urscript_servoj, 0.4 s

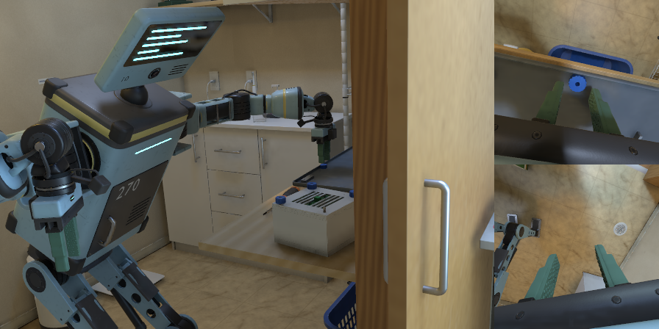R joints 128 103 -73 129 104 -109 5, 290 -473 172, 0 0 -100, 39 -92 0, 50. L joints 114 82 -85 62 -90 89 -30, 425 710 44, -1 0 -100, 17 99 0, 36. Torso joints 357. Base. Camera 939 -1121 542, -40 88 -26, 92 39 -7
servoj([2.2318, 1.8055, -1.2756, 2.2558, 1.8230, -1.9099, 0.0886]) # right
rq_move(138) # right
servoj([1.9855, 1.4299, -1.4791, 1.0831, -1.5764, 1.5487, -0.5204]) # left
rq_move(171) # left
set_torso([0.357])
set_base([0.000, 0.000, 0.0000])

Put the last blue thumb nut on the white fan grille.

servoj([1.9334, 1.4249, -1.4942, 1.0770, -1.5518, 1.4852, -0.5238]) # left
set_base([0.000, 0.000, -0.0001])
